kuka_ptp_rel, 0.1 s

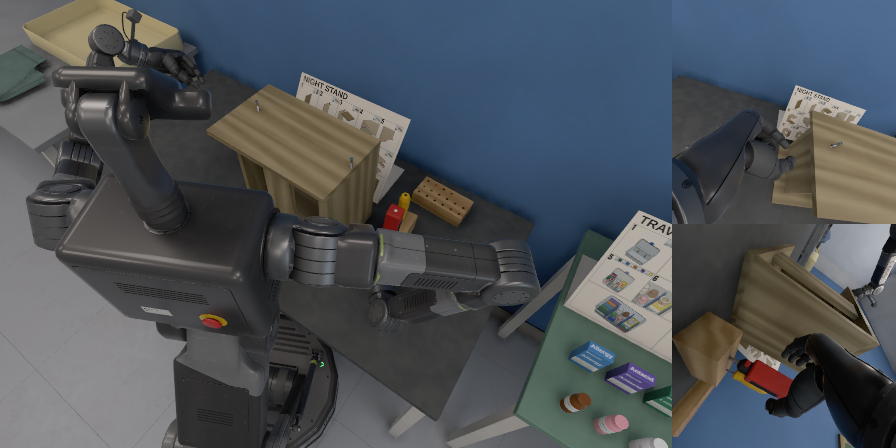R joints 48 81 -136 124 89 79 -126, 256 -346 166, 91 -39 -13, 40 92 0, 69, tips 15 5 124, 21 89 125, 4 89 125, -12 89 122, -27 88 109. L joints 55 35 -16 79 82 -89 38, 550 213 403, -25 -77 -59, -96 13 25, 5, tips 15 -33 125, 16 -62 126, 7 -44 74, -9 -40 66, -22 -39 59. Torso joints 346. Base. Camera -297 -298 1050, 56 8 -83, 15 -99 0

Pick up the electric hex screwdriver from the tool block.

R: PTP_REL {A1 -0.86, A2 -0.25, A3 1.28, A4 -0.08, A5 0.33, A6 -0.32, A7 -0.22}
R: GRIP(68.5)
L: GRIP(5.4)
